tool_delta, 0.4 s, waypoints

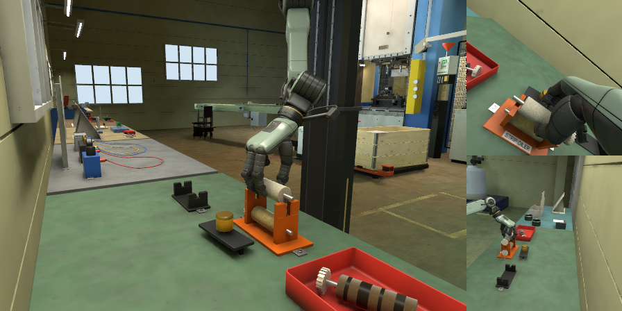R 87 213 695, 0 100 0, -88 0 -48, 33, tips 19 30 148, 31 82 150, 8 82 149, -14 52 67. Base. Camera 330, 0 19 98, 100 0 0

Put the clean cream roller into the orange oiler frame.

R500500508500500500485t505541485i498479494m499479492r500500500 B500500500
